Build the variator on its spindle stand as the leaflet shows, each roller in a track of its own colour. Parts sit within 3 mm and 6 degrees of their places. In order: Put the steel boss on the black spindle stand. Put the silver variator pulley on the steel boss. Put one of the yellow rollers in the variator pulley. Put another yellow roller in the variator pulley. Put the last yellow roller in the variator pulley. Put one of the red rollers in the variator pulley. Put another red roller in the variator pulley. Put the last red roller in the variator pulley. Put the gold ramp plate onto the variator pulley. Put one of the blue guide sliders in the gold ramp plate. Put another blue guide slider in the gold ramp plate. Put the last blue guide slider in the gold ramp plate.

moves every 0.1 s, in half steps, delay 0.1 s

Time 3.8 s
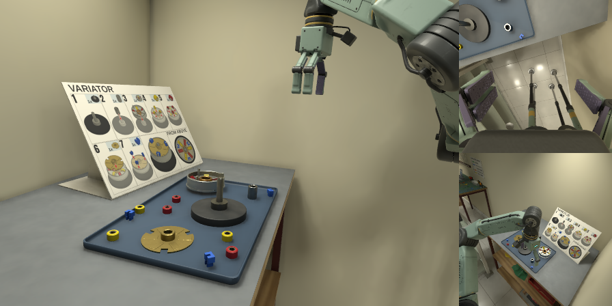C513 R552501433500600500557500582120e579482357

hold
B502503500
B508511500
B515520500
B521528500
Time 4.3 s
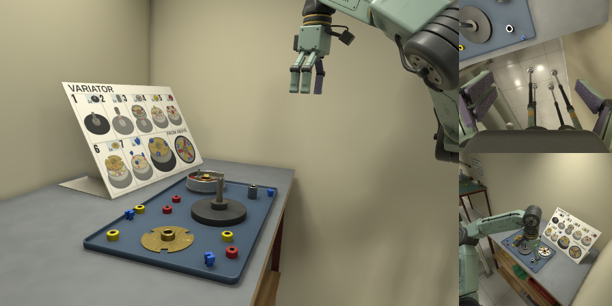C513 R547501431500600500557500582120e574482356

B524532500
B524532500
B521528500
B515520500
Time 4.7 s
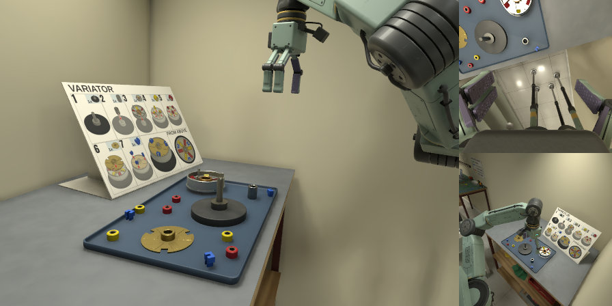C513 R531501425500600500557500582120e559482350

B507510500
hold
hold
hold
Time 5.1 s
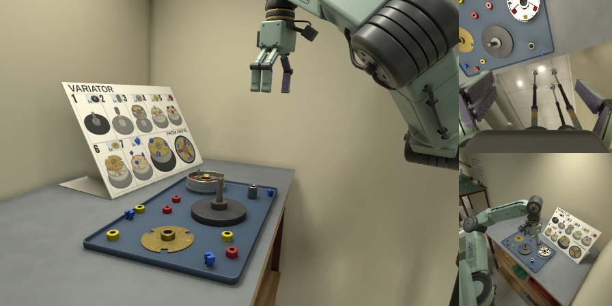C513 R529501424500600500557500582120e556482349

hold
hold
hold
R497510501500502500460
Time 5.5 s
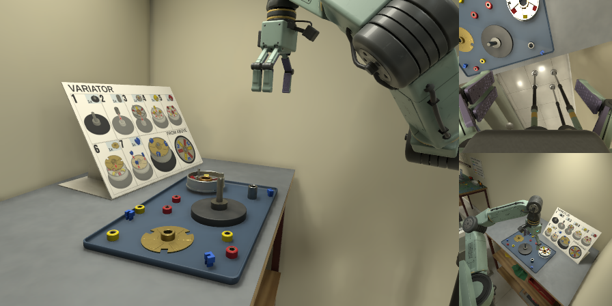C513 R529501424500600500557500582120e556482349

R491526500500504500460
R482546501500508500460e507506490
R475562502500510500460e508506486
R473572501500508500460e497524486
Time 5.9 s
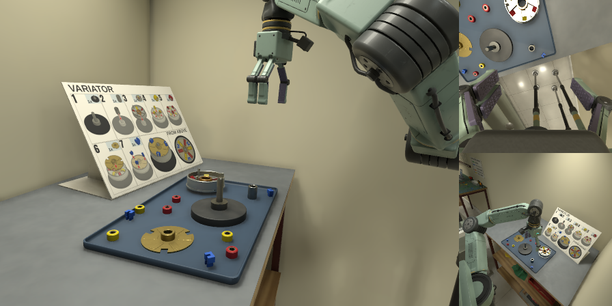C513 R525510425500600499561500579102e556484348

R475578502502508501460e488540488
R480580502502506501460e488544488
R484582502500506500460e490544487
R488582501500504500468e492542488
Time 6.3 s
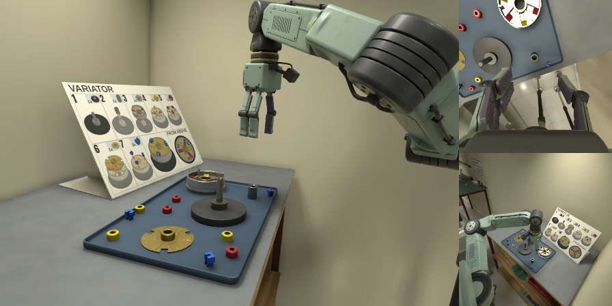C513 R520527425501600500565500576065e553493345

R493582501499504502500e505520485
R496578500e511504485
R498570499e507510488
R498554499502500501500e502520490
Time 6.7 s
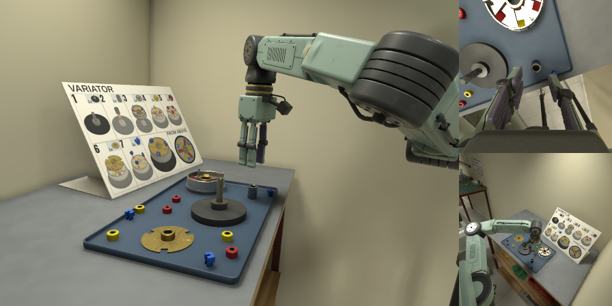C513 R519544425500600499566501575042e554496343

R500534500e501516494
R500516500
hold
R500500500
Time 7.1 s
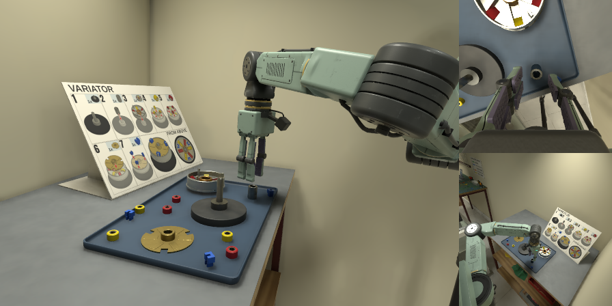C513 R519549425500600500566500575042e554499342

hold
R502502501
R503508499
R503518499
R502530501
R502536501
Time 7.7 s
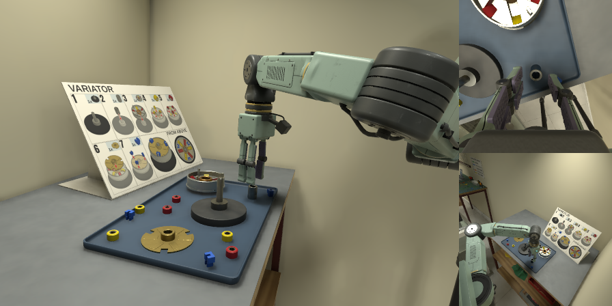C513 R520553425500600500566500575042e554501342

R502532501
R502524501
R500512500
hold
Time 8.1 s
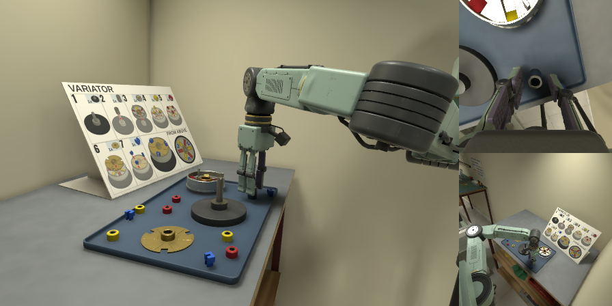C513 R520558425500600500566500575042e553503341

hold
R500500500500500500471
hold
hold
hold
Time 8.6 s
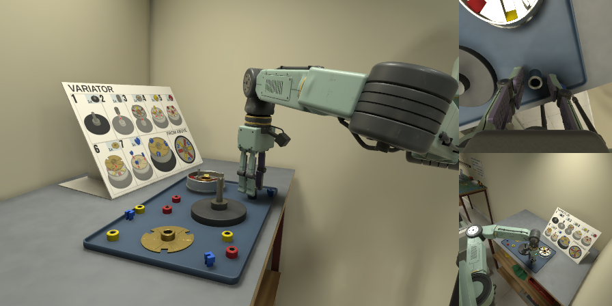C513 R520558425500600500566500575033e553503341

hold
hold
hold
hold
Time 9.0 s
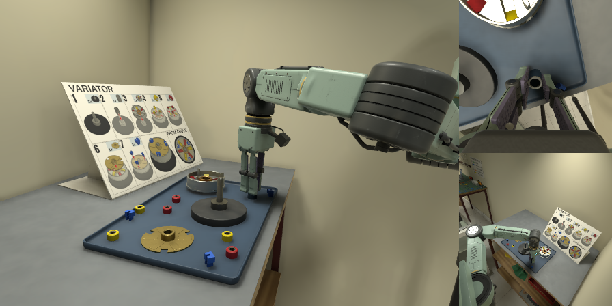C513 R520558425500600500566500575022e553503341

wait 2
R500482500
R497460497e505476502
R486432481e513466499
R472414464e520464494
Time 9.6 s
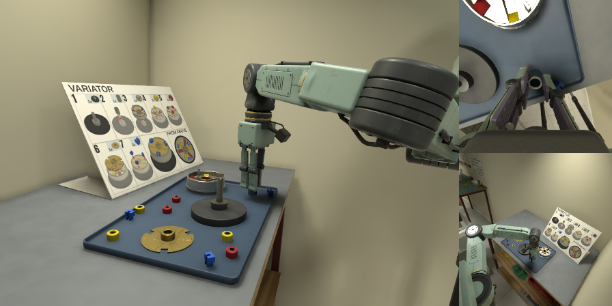C513 R519553425500600500566500575023e555499341

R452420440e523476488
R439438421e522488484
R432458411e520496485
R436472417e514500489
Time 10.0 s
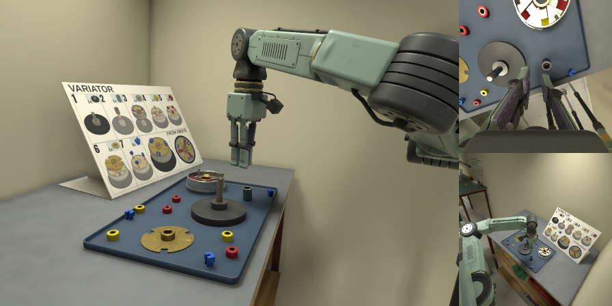C513 R507536409500600501566500575013e559496338

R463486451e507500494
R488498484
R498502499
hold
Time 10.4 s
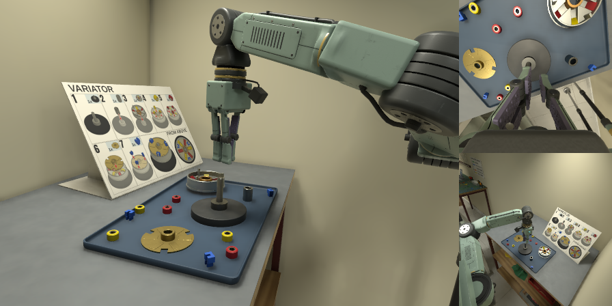C513 R502534402500600500566500575013e560496337

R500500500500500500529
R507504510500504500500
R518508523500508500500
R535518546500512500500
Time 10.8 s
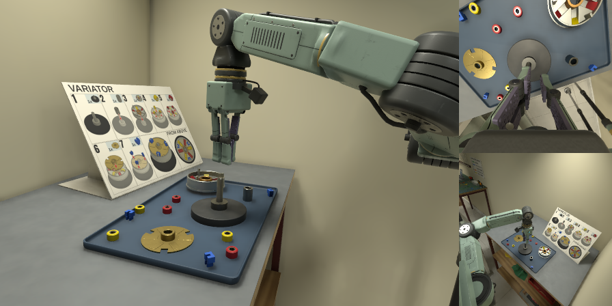C513 R503535404500600500567500574022e560497337

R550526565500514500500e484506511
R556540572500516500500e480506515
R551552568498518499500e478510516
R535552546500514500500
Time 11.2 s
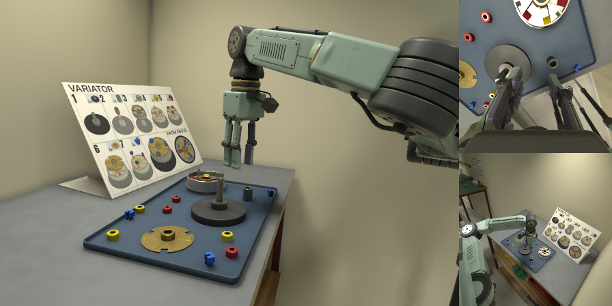C513 R513542417499600500575501566042e556498340

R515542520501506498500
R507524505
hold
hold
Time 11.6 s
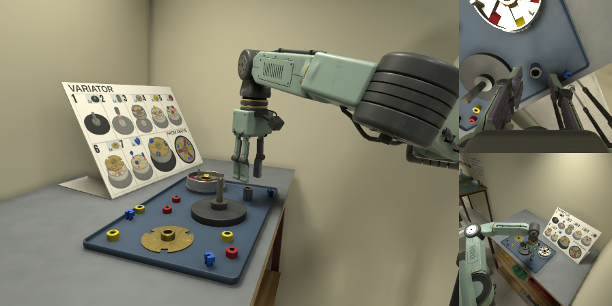C513 R517549422500600500578500562042e554501341

R498500499
hold
hold
R500508500
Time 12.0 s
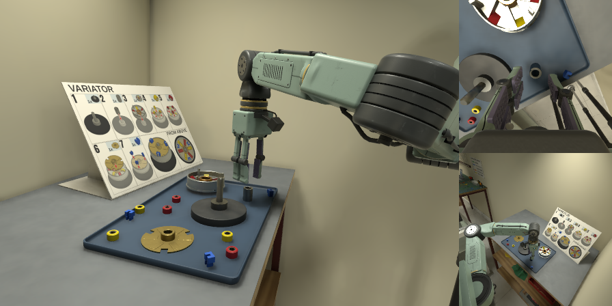C513 R517549421500600500578500563042e554501341

R500518500
R500530500
R500534500
R500532500
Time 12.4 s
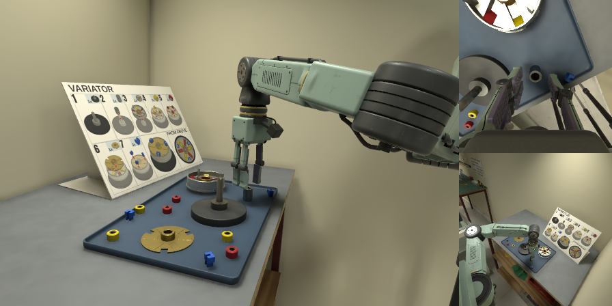C513 R517555421500600500578500563042e554505340

R500522500
R500512500
hold
hold
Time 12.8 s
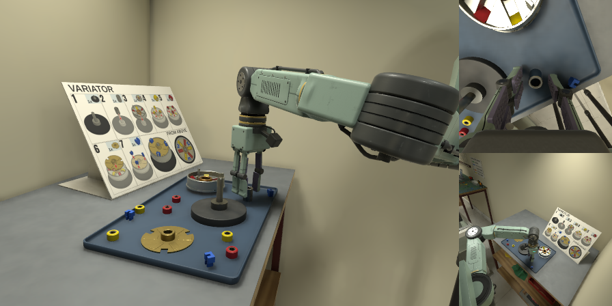C513 R517558422500600500578500563042e554506340

R500500500500500500471
hold
hold
hold
hold
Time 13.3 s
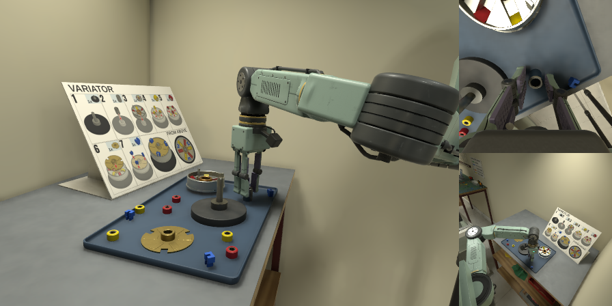C513 R517558422500600500578500563023e554506340

hold
hold
hold
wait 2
R501484498e505484498
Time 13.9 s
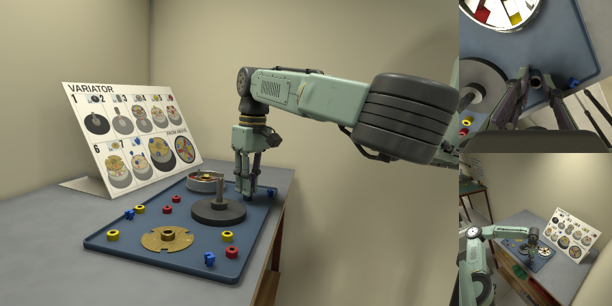C513 R517558422500600500578500563022e554506340

R499464497
R490434487
R481418474
R463418451e518470493
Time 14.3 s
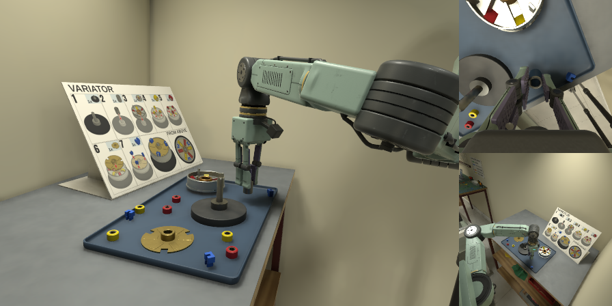C513 R515548420500600500578500563022e555501340

R450436435e524470489
R441452424e531458489
R441466424e529466489
R455486443499500502500e514488493
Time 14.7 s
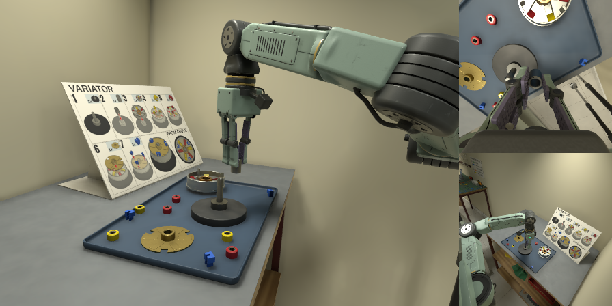C513 R504535406501600500578499563022e561494338

R473504466e505506493
R487508485e502506496
Re500500500
hold
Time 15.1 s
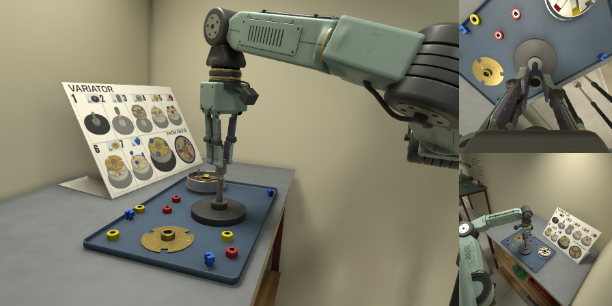C513 R499535399500600500578500563022e561494337

hold
hold
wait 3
R500506500
R500514500
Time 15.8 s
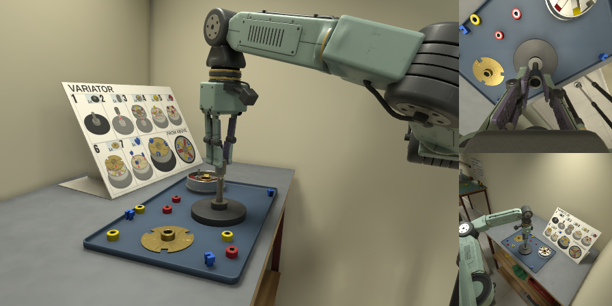C513 R499535399500600500578500562022e561494337

R500522500
R500526500
R500526500
R500528500
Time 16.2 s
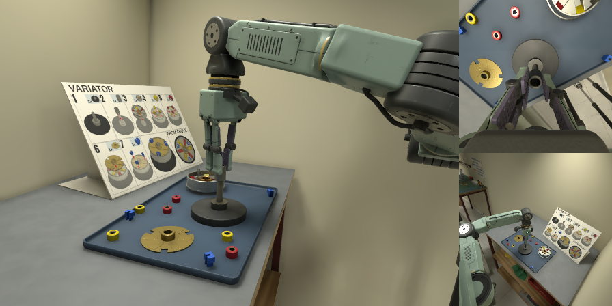C513 R499540399500600500578500563022e561497336

R502528501
R500528500e502510495
R500528500e502508496
R499528502e499512497
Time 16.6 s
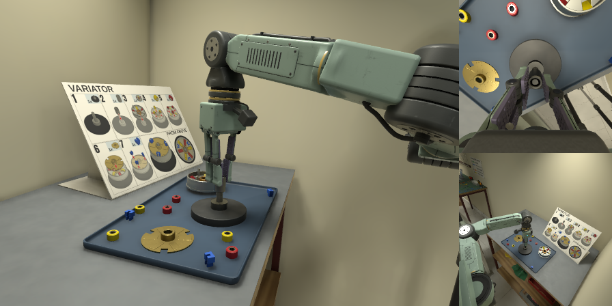C513 R499546399500600500578500563022e561500335

R499524502e499510497
R499516502
hold
R499502502
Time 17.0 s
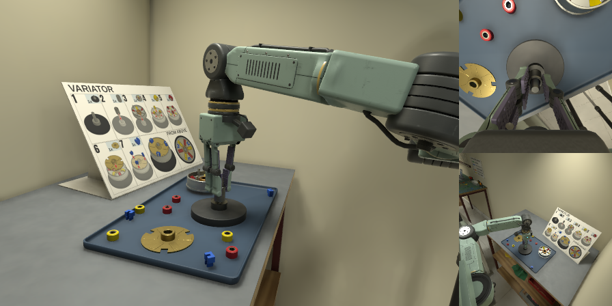C513 R499550399500600500578500563022e561501334

hold
hold
R500500500
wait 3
R500500500500500500510
R500500500500500500509
hold
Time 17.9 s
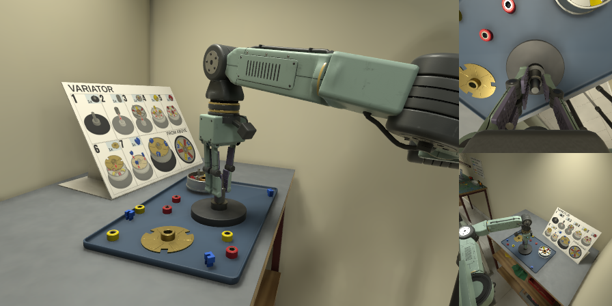C513 R499550399500600500578500563030e561502334

hold
hold
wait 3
R500496500
hold
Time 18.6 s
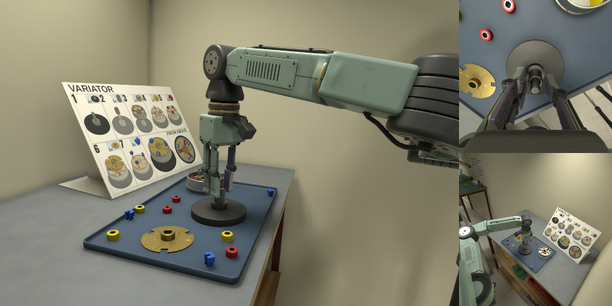C513 R499550399500600500578500563031e561501334

hold
hold
R500492500
R499480502
R499460502
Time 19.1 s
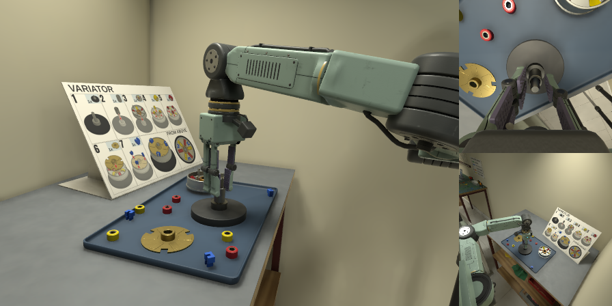C513 R499549399500600500578500563031e561501335

R498448505500500500540
R493458525500500500540e484474521
R487476549500500500540e470478533
R485492565500502500540e460486541
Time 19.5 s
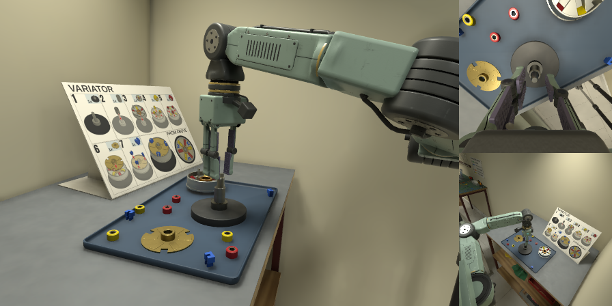C513 R498540403500600500578500563039e558496339

R482502566500500500540e460494541
R482508566500500500540e458496545
R482508566500500500540e461498544
R484510567502500501540e463500545
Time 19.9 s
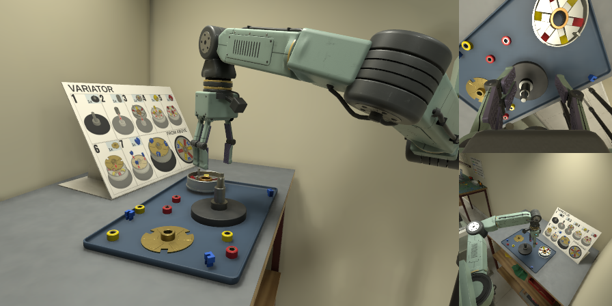C513 R495540417500600500578500562073e549495349

R485514565502500501540
R483518564500500500534
R483524564
R488534553
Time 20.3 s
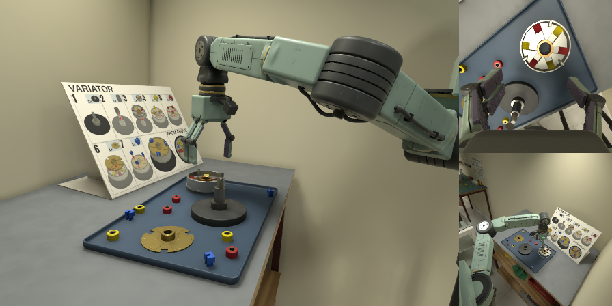C513 R491543431501600500578500562108e541496359

R491540542
R492536523e491510511
R498526510e497506503
R501512503
